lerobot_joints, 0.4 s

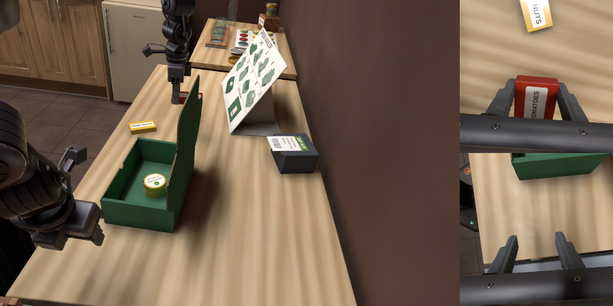R joints 83 70 -109 106 -54 8 33, 412 -260 132, -1 36 -93, 100 2 0, 51. L joints 96 61 -123 103 -62 -3 -38, 434 320 128, 0 0 -100, -20 98 0, 55. Torso joints 862. Base. Camera 664 -585 608, -3 80 -60, 99 12 11
{"right_j1.pos": 82.7, "right_j2.pos": 70.0, "right_j3.pos": -109.1, "right_j4.pos": 106.2, "right_j5.pos": -53.8, "right_j6.pos": 8.1, "right_j7.pos": 33.4, "right_grip.pos": 46, "left_j1.pos": 95.5, "left_j2.pos": 60.5, "left_j3.pos": -122.8, "left_j4.pos": 102.6, "left_j5.pos": -61.9, "left_j6.pos": -3.2, "left_j7.pos": -37.9, "left_grip.pos": 50, "t1.pos": 862.1, "forward.pos": 0.0, "left.pos": 0.0, "turn_left.pos": 0.0}

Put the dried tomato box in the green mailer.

{"right_j1.pos": 82.8, "right_j2.pos": 69.7, "right_j3.pos": -109.0, "right_j4.pos": 105.8, "right_j5.pos": -53.9, "right_j6.pos": 8.4, "right_j7.pos": 33.3, "right_grip.pos": 46, "left_j1.pos": 93.5, "left_j2.pos": 62.9, "left_j3.pos": -122.1, "left_j4.pos": 117.3, "left_j5.pos": -63.2, "left_j6.pos": -11.3, "left_j7.pos": -31.5, "left_grip.pos": 48, "t1.pos": 861.3, "forward.pos": 0.0, "left.pos": 0.1, "turn_left.pos": 0.0}
